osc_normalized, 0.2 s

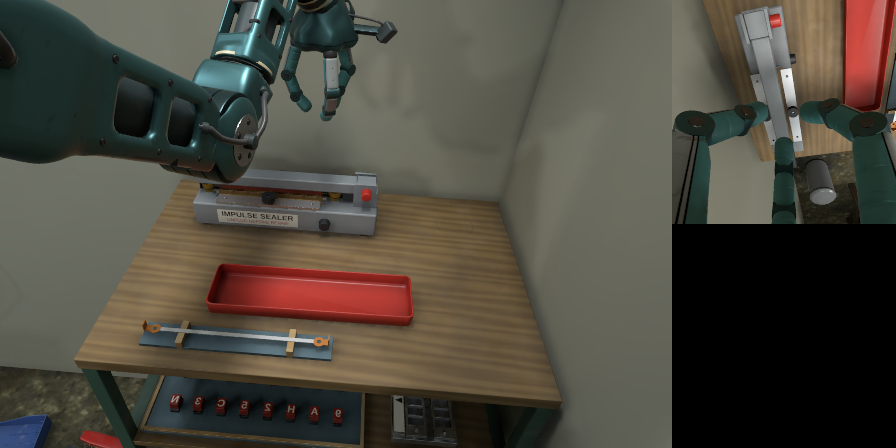R 601 -196 256, 0 0 -100, -71 70 0, 33, tips 0 -25 152, 21 12 152, -21 12 152. Base. Camera -88 -204 574, 78 -3 -63, 0 -100 4

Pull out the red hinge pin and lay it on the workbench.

[0.002, 0.000, -0.122, 0.000, 0.000, 0.000, 0.55, 0.000, 0.000, 0.000, 0.000, 0.000, 0.000, 0.000, 0.000, 0.000, 0.000, 0.000, 0.000]
